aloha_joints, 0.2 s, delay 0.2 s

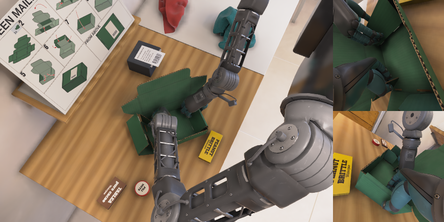R joints 53 26 -117 100 -1 -45 71, 339 8 46, 8 -7 -99, 64 77 0, 32, tips 15 23 124, 21 69 125, 4 69 125, -13 65 122. L joints 33 39 -81 90 27 -32 -43, 469 127 37, 60 22 -77, 10 93 35, 0, tips 13 -38 123, 24 -53 125, 5 -51 124, -10 -43 56. Torso joints 553. Base. Camera 161 483 1138, 23 -36 -91, -88 -47 -4
[0.578, 0.675, -1.406, 1.568, 0.469, -0.561, -0.756, 0.00, 0.013, -0.038, 0.123, 0.024, -0.053, 0.125, 0.005, -0.051, 0.124, -0.010, -0.043, 0.056, 0.928, 0.453, -2.042, 1.749, -0.014, -0.788, 1.242, 0.33, 0.015, 0.023, 0.124, 0.021, 0.069, 0.125, 0.004, 0.069, 0.125, -0.013, 0.065, 0.122, 0.553, 0.000, 0.000, 0.000]

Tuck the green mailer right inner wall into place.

[0.577, 0.666, -1.411, 1.560, 0.466, -0.569, -0.757, 0.00, 0.015, -0.069, 0.107, 0.021, -0.041, 0.121, 0.006, -0.049, 0.123, -0.010, -0.043, 0.056, 0.931, 0.451, -2.050, 1.736, 0.030, -0.779, 1.232, 0.13, 0.017, 0.044, 0.119, 0.020, 0.058, 0.122, 0.004, 0.064, 0.123, -0.013, 0.063, 0.121, 0.553, 0.000, 0.000, 0.000]
